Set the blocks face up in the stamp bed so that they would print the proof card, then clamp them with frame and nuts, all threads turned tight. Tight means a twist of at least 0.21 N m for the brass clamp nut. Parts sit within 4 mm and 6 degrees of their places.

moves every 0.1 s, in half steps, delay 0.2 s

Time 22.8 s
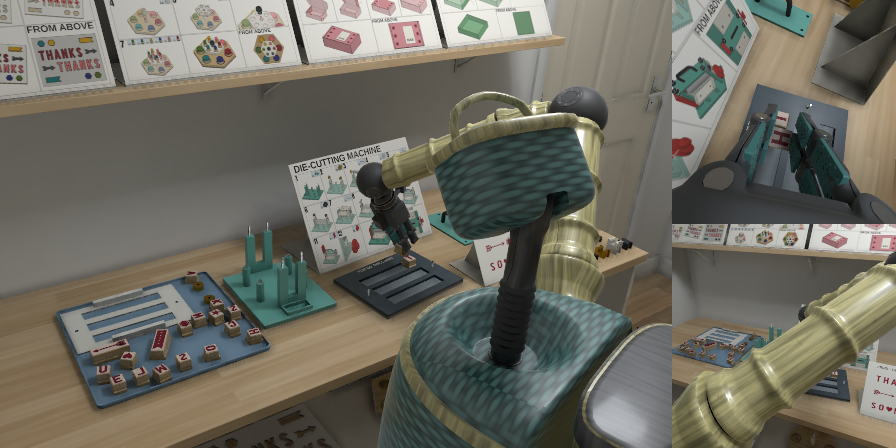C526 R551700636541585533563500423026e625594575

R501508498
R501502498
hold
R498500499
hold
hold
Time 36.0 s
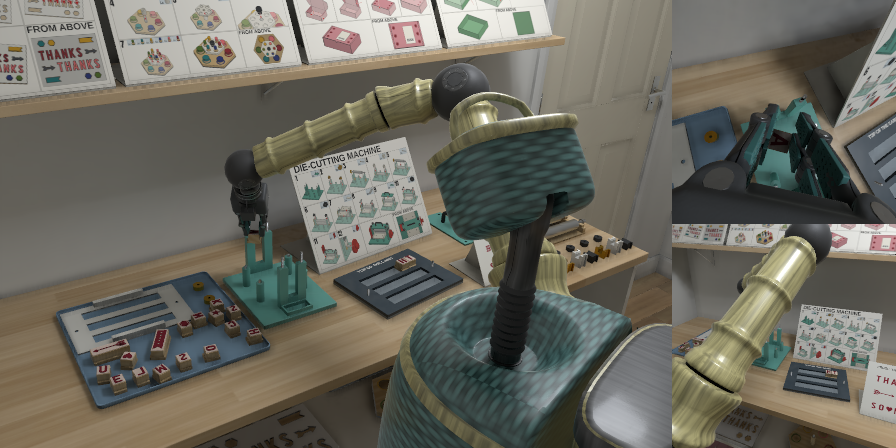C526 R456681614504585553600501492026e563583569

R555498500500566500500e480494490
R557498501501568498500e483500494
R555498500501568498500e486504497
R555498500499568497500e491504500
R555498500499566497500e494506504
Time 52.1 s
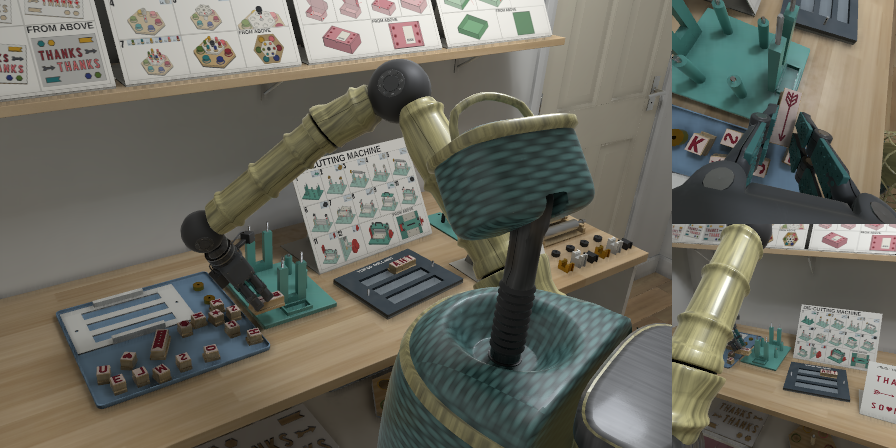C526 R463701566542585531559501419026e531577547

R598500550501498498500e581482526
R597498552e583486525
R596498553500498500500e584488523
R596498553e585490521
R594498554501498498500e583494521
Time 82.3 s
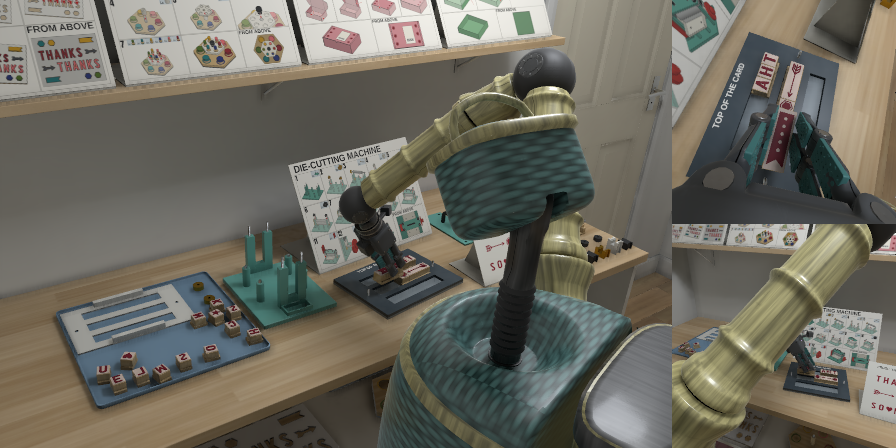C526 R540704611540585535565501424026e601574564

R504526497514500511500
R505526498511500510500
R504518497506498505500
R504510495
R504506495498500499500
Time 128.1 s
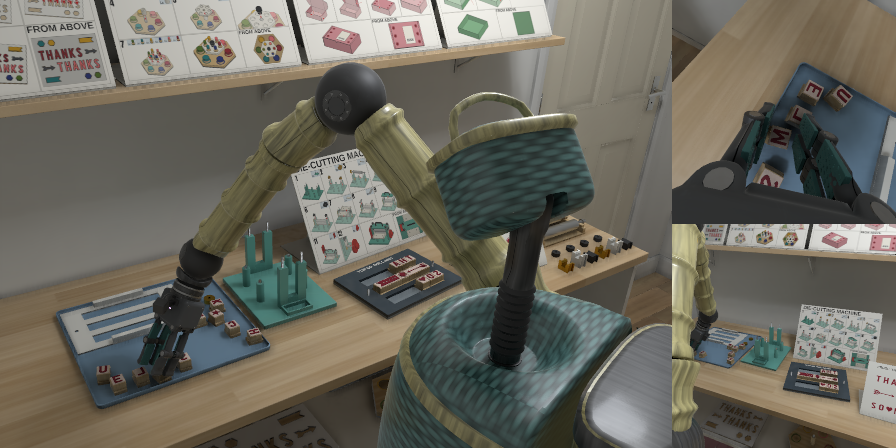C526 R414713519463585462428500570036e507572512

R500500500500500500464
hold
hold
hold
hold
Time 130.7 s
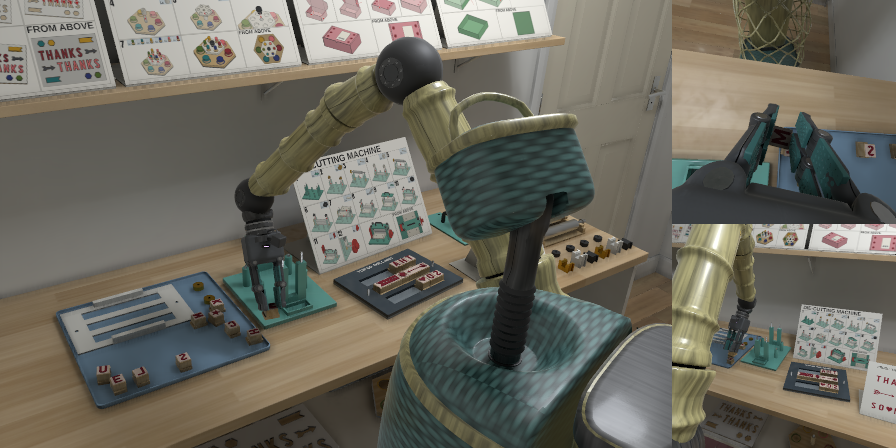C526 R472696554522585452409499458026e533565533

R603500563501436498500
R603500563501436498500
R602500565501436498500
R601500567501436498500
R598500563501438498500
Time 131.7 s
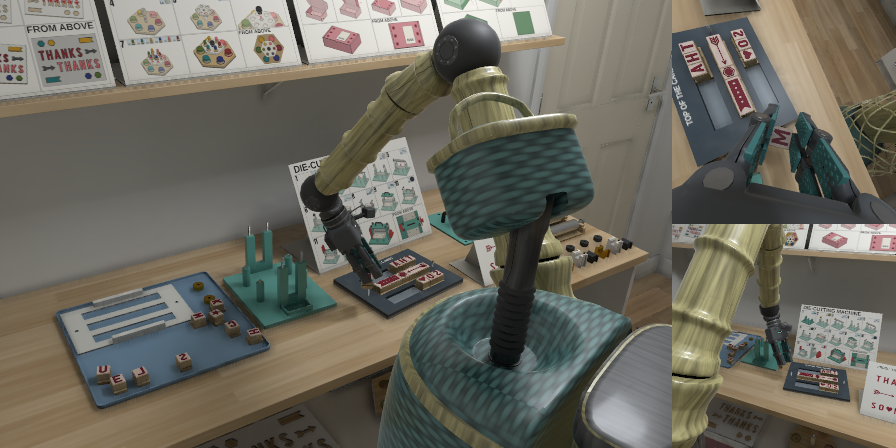C526 R527696590553585502504500400026e558557539

R593502561502438501500
R585506555502444501500e577488497
R568516542501456498500e559496506
R548526530501468498500
R525530517500480500500
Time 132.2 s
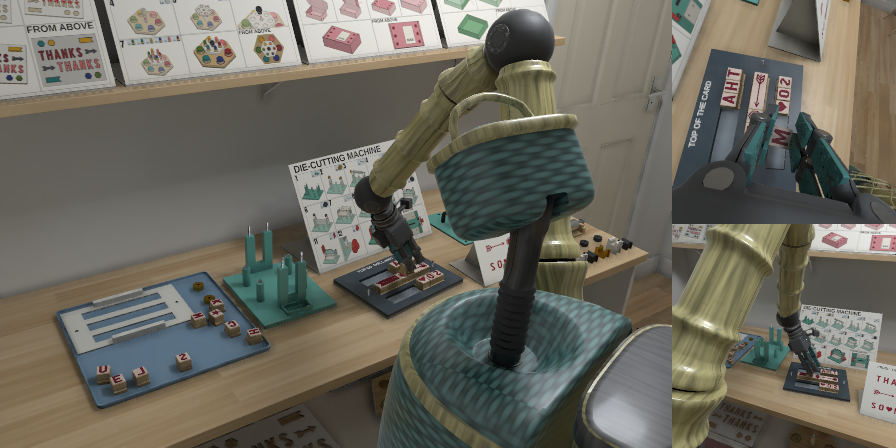C526 R552697606544585529555500416026e580553540

R508528506
R502518501
R500510500
R501504498
hold
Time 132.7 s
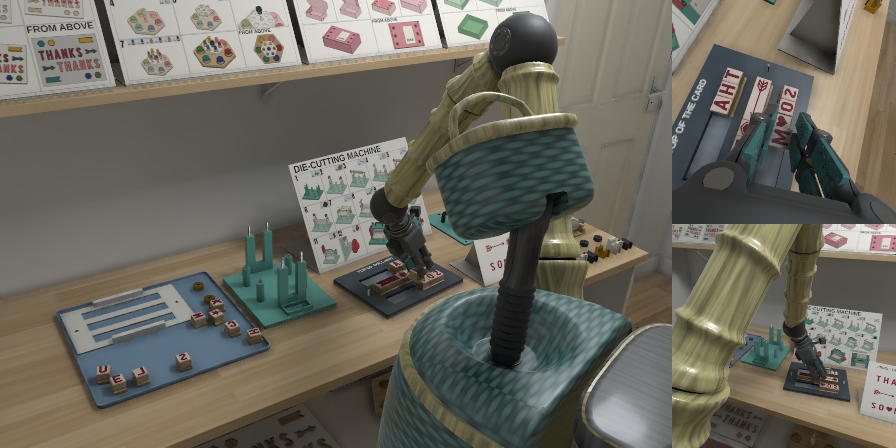C526 R557704610541585534564500423026e583555543

hold
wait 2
R499506497507500503500
R497514496512500508500
R498520495514500511500
R501522494514500513500e478498494
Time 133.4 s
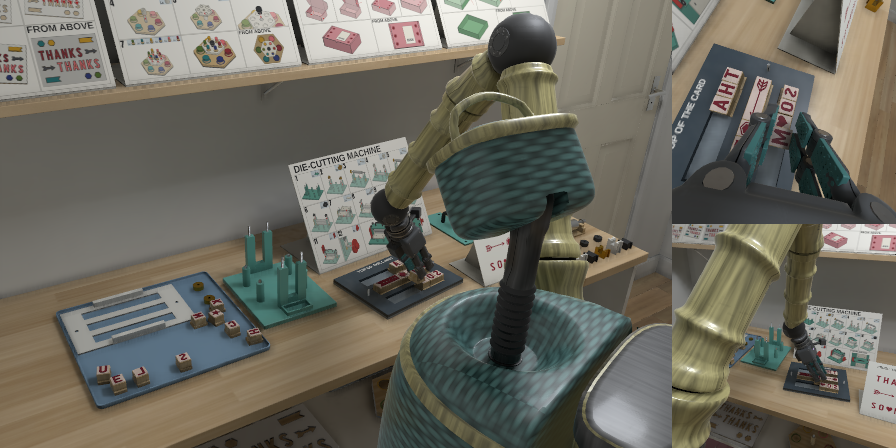C526 R557705610540585535564502423026e581555543

R504522495511500510500e485502499
R504518497506500505500e485504504
R504512495
R506504496498500499500
R502504501492500494500
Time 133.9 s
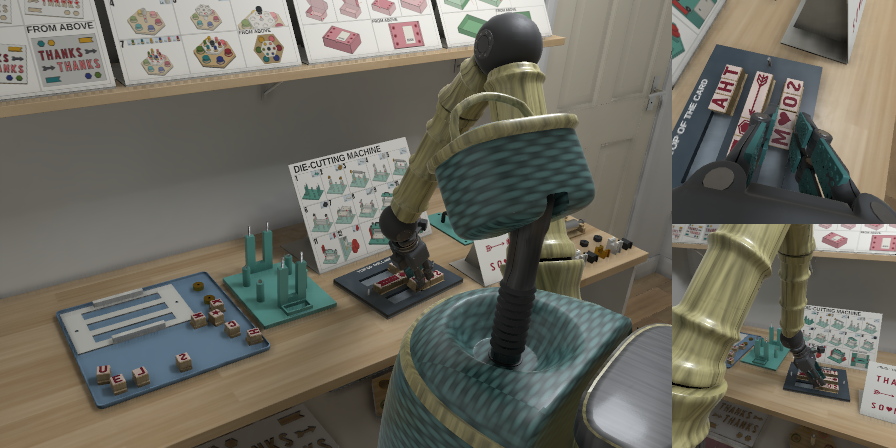C526 R558710609532584544563516424026e575555542

R497508505486500487500
R495510506485500486500
R496508505487500489500
R498504504494500495500
hold
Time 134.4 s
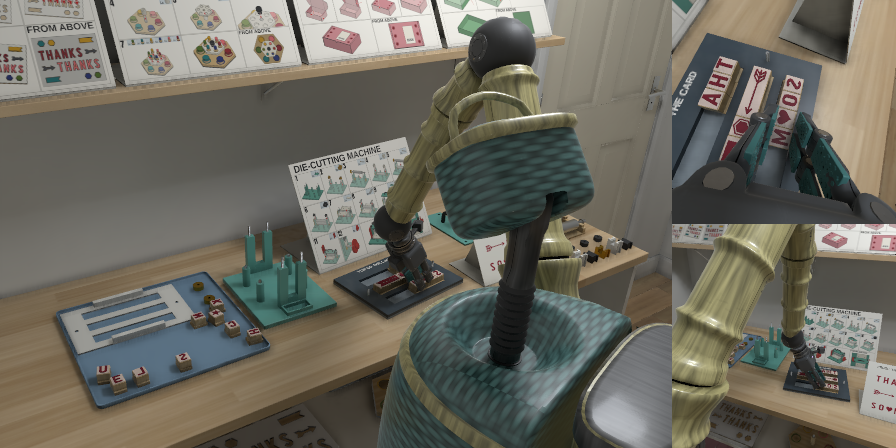C526 R558712609539584537564504423026e575558546

hold
R500500500500500500500
hold
hold
hold
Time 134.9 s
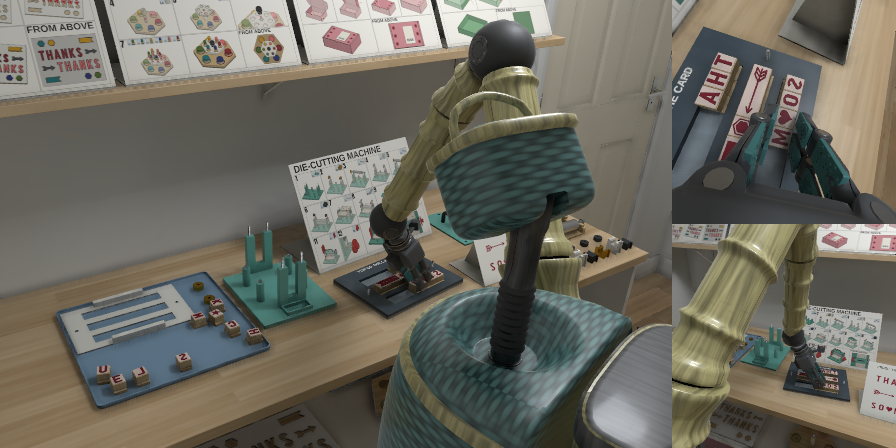C526 R557713610541585534564500423026e575559547

R498500499500500500510
hold
hold
hold
hold
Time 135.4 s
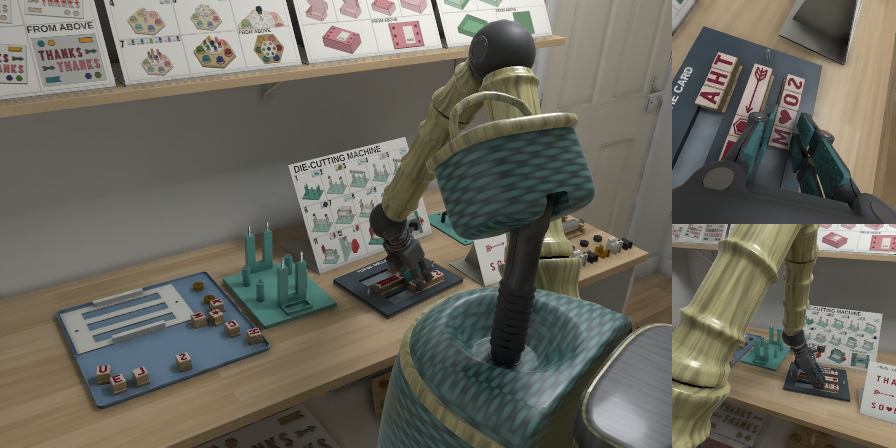C526 R557713609541585534564500423036e575559547

hold
R500492500
R500480500
R497460496
R488446492
R470456483500502500500e511482477
R451476474500504500500e486492487
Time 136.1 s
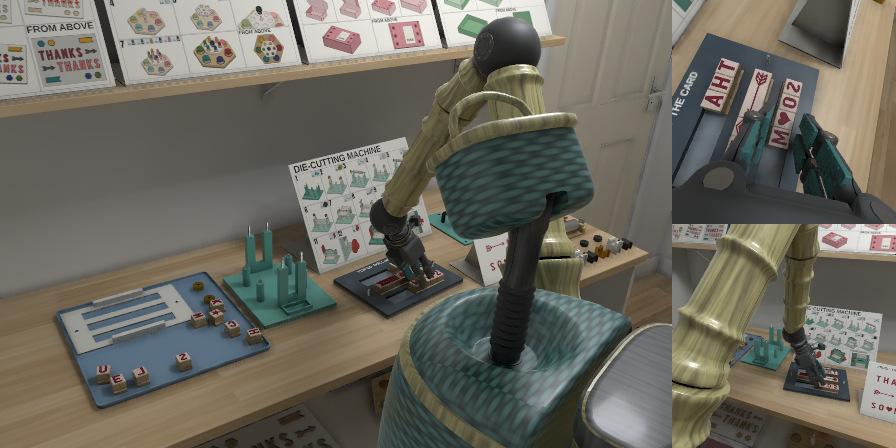C526 R557708609541585534564500423036e577556545

R429492463500506500500e457498488
R415498456500506500500e441502489
R405498449500506500500e435506488
R404500446500506500500e433508487
R404502446498508499500e435510488
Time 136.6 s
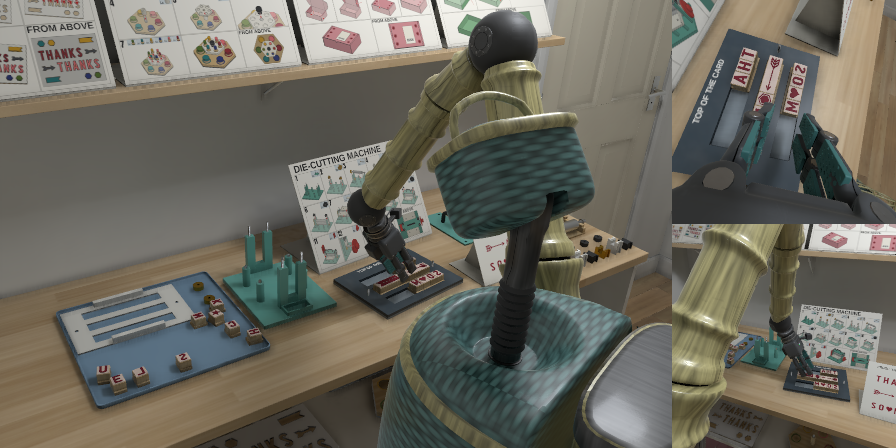C526 R542702601542585533561501421036e571554539

R403500448498508499500e435512488
R403500448500506500500e438512485
R403500448499506502500
R403500448499508502500
R403500448499508502500
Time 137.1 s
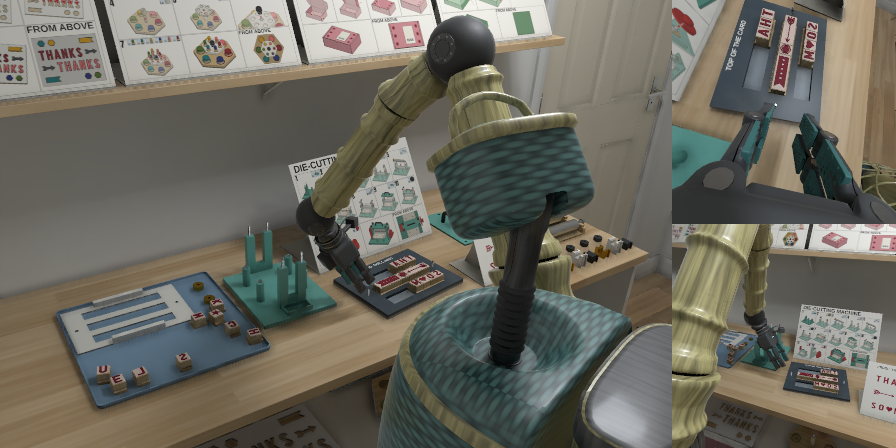C526 R515702587544584530556500417036e553556535

R401502447500506500500e436520485
R403500448500506500500
R405500449499508502500
R405500449499508502500
R403500448500506500500
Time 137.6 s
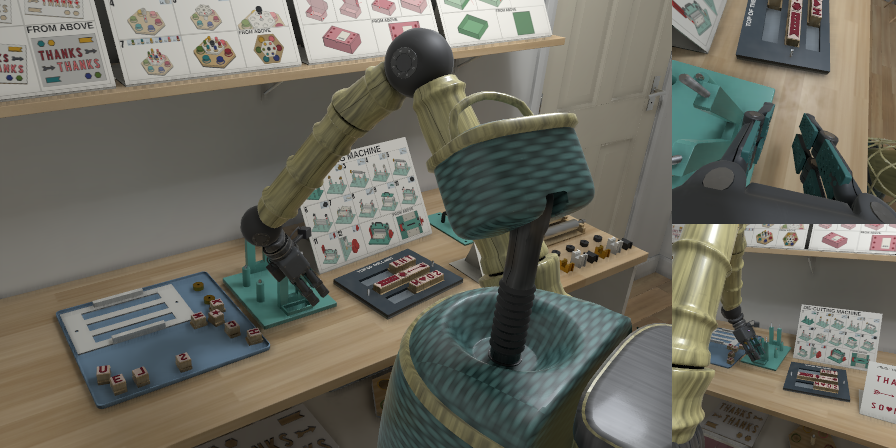C526 R488702573546584527551500414036e535561530

R403502448500506500500e441530480
R403502448499508502500e443532484
R405500449499508502500e443534479
R405500449500506500500e442536474
R405500449500506500500e442538474
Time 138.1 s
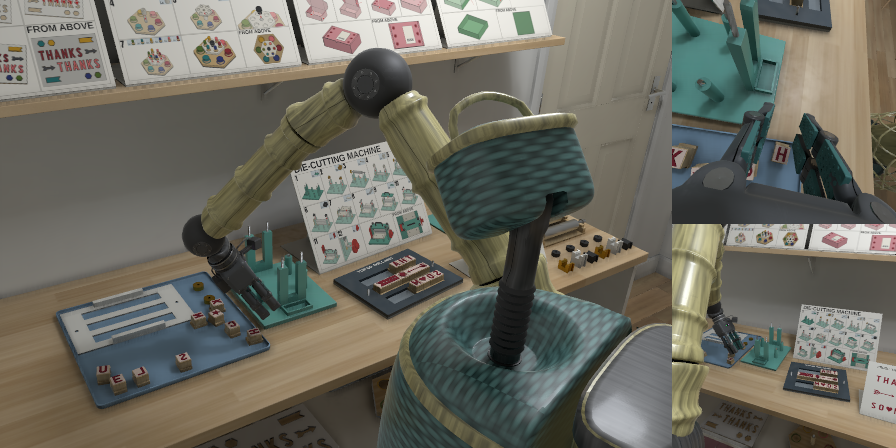C526 R462702558548585524544500410036e517569523

R403500448500506500500e442540474
R405500449500506500500
R405502449499508502500
R405502449499508502500
R404500447500506500500e448560488
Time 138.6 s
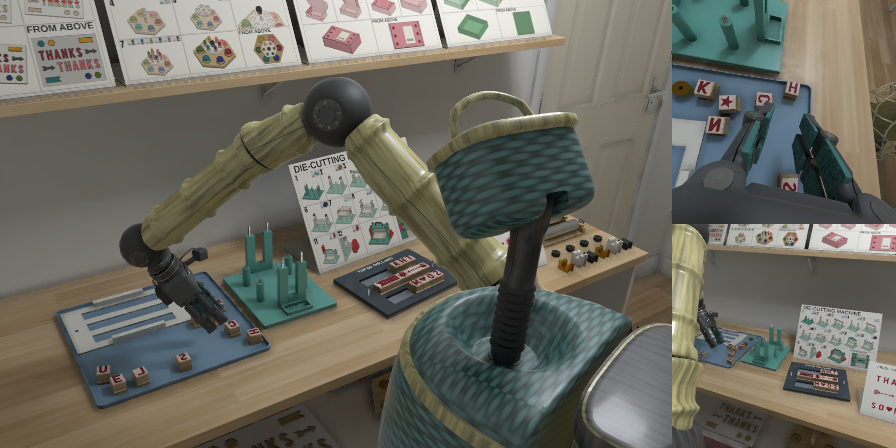C526 R435702544549584521539500408036e501580515

R404500446502506501500e451570501
R404502451502506501500e452578503
R406502452500506500500e448586497
R408502451499506502500e446582478
R415506454499506502500e446582465
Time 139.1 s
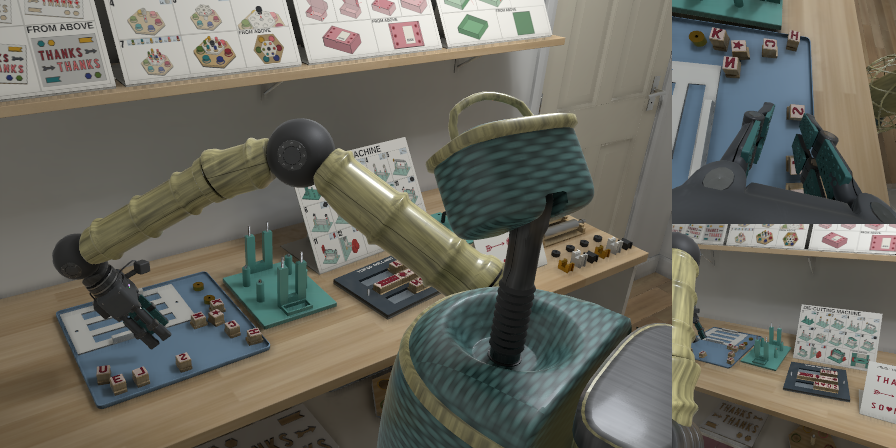C526 R409702530551584518533500405036e486598512

R433508465502506501500
R451512476
R475512488
R491512496
hold
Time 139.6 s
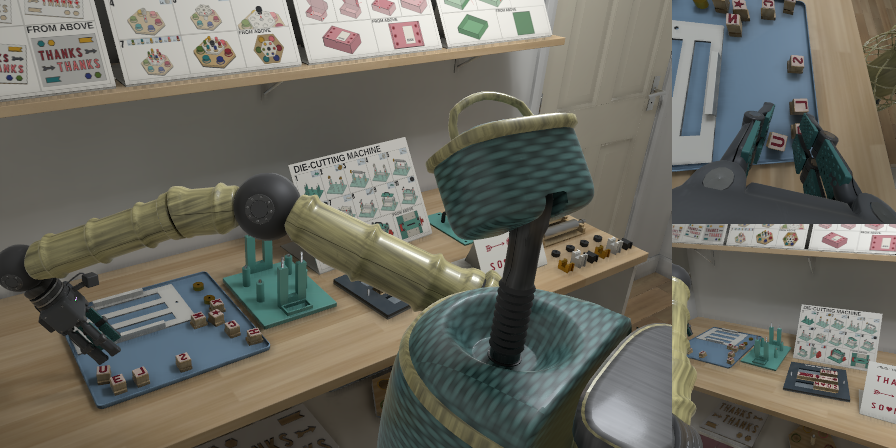C526 R388703519551585515527500404036e473619504

R500504500
R500502500
hold
hold
R500510500
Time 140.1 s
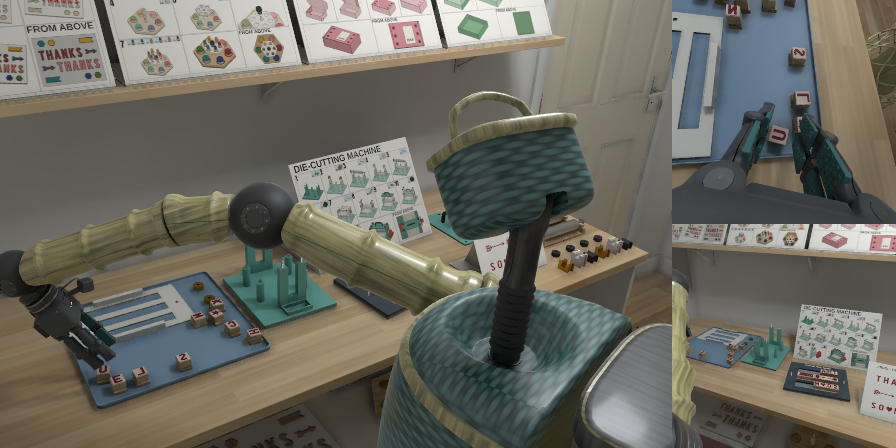C526 R387705518551585515528500404036e472621503

R501520498
R501530498e499518515
R500532500e500524522
R500528500e500522518
R501520498e498514508
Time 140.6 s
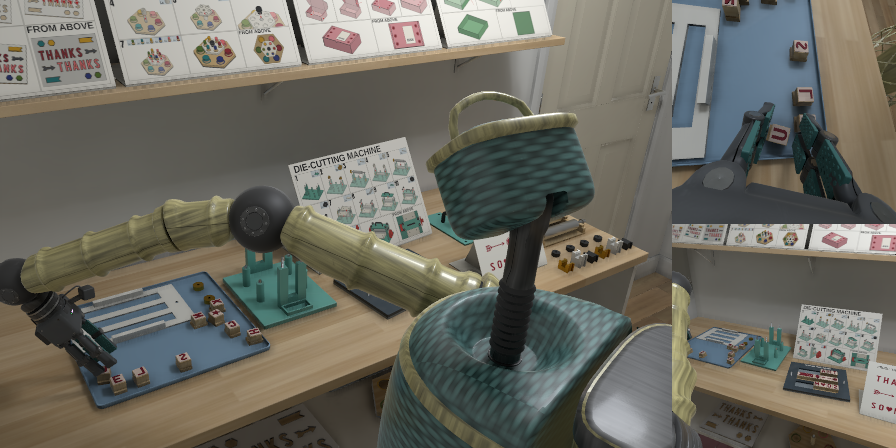C526 R387710518551585515528500404036e472623505

R501508498
R500502500
R500500500500498500464
hold
R501500498500500500500
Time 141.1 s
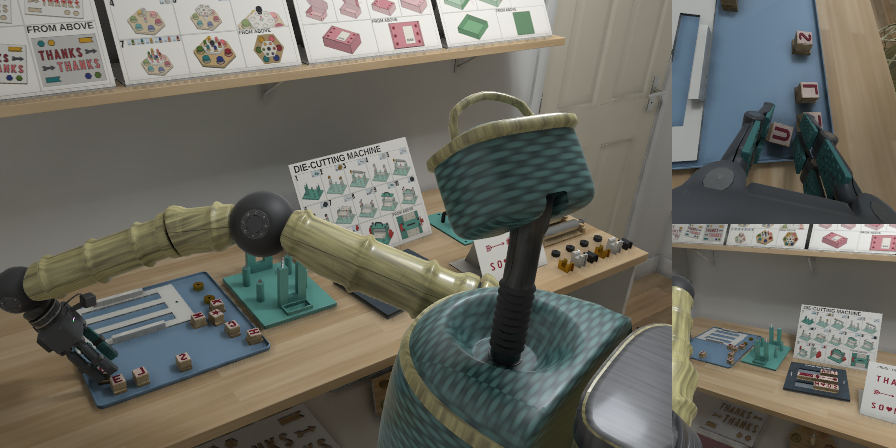C526 R387714518551585515528500404036e472626507

hold
hold
hold
R500494500
R500484500
R500468500
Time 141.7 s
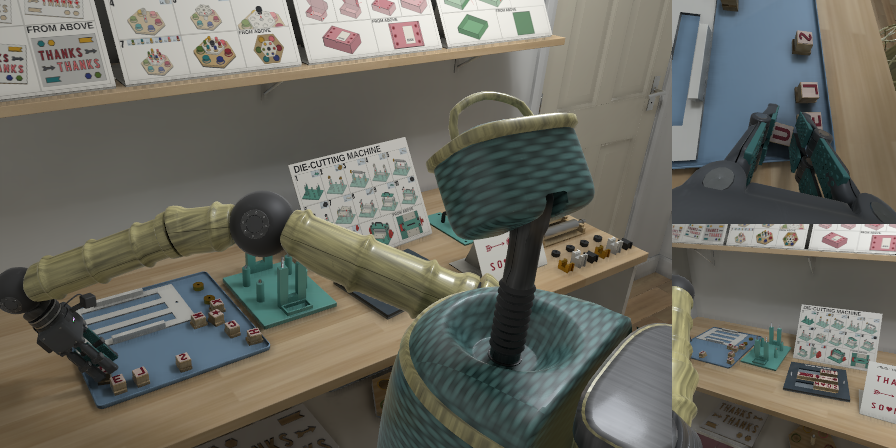C526 R387714518551585515528500404026e472626507

R502456501
R505452503
R513456506
R531470515500498500500
R549486526500496500500
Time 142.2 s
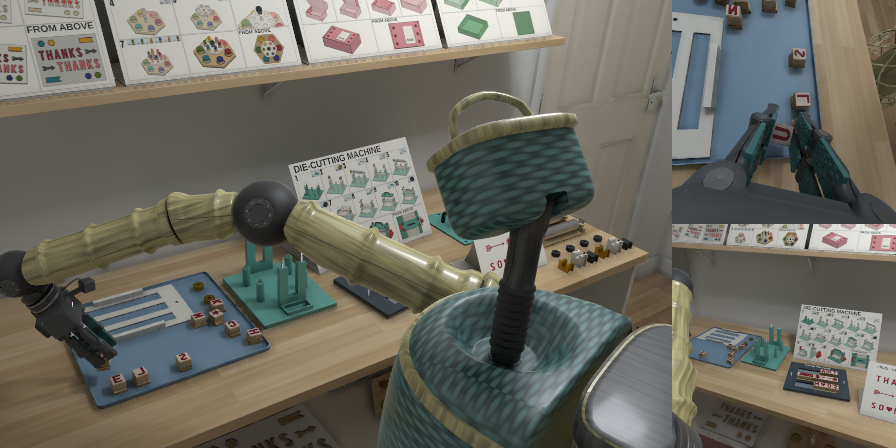C526 R388704518551585515528500404026e473621506

R572494539498496499500
R588496547498494499500e559426557
R597498552500494500500e568424557
R600498551500494500500e568432553
R599498553498492499500
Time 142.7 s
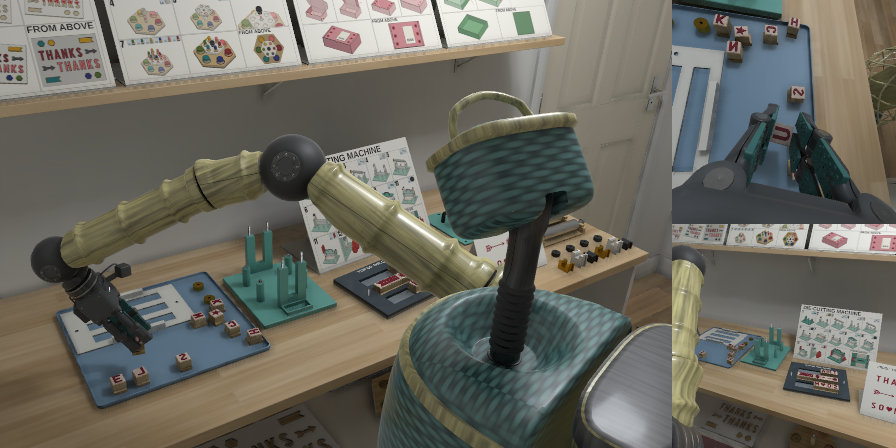C526 R406701528550585518533500406026e484604516

R601496553498492499500
R599498553500494500500
R600498551501494498500e570454543
R599498553501494498500
R599498553498494499500
